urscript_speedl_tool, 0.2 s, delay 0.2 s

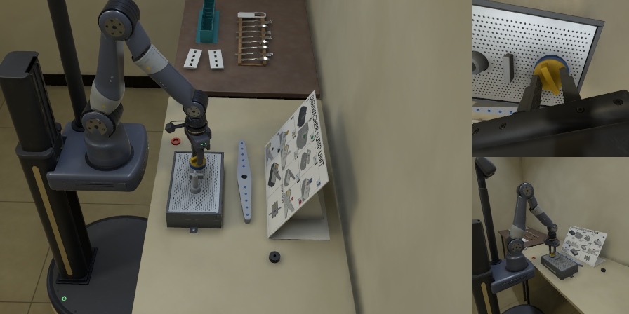R -101 1233 1295, -1 100 0, -42 0 91, 30. Base. Camera 1332, 1 69 73, 100 -2 0

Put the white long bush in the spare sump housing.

speedl(in_tool([-0.014, 0.065, -0.147, 0.00, 0.07, -0.99]), a=5)
rq_move(185)
set_base([0.000, 0.000, 0.00])
